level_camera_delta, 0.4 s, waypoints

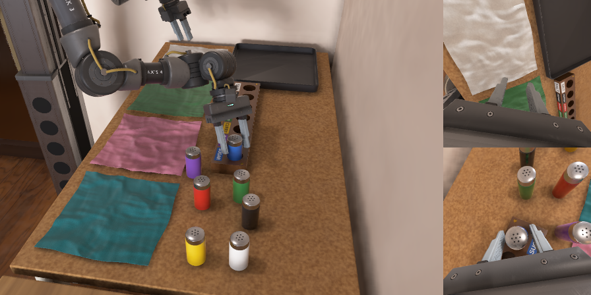R 37 608 804, 22 86 -45, -90 0 -43, 52. L -132 543 1376, 34 94 -6, 72 -30 -63, 40. Base. Camera 677, 0 61 80, 100 0 0

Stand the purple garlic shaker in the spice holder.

R500460500500499500500 L500499500500500500500 B500500500
